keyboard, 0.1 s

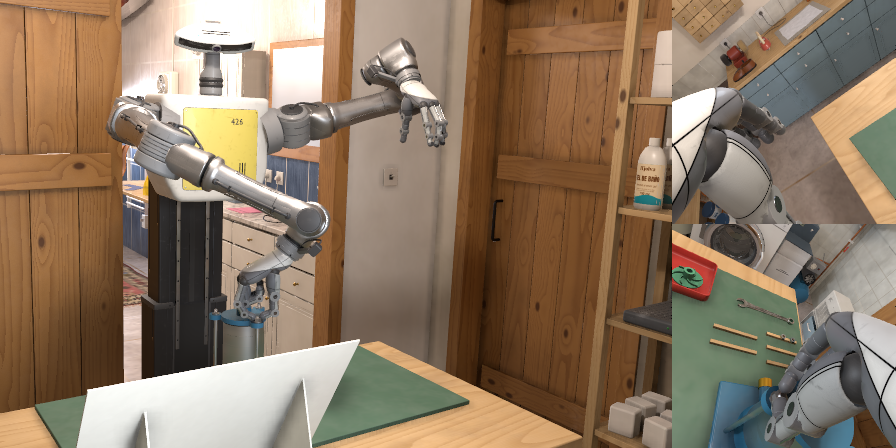R -144 441 1433, 0 100 0, -98 0 -19, 0, tips 18 40 122, 19 63 123, 7 49 68, -11 46 60. L 202 73 1780, 0 100 0, -56 0 83, 104, tips 9 10 133, 25 -112 135, 7 -113 135, -11 -113 131. Base. Camera 626, 1 16 99, 100 -4 0

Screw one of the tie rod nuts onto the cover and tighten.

R> r1 e11
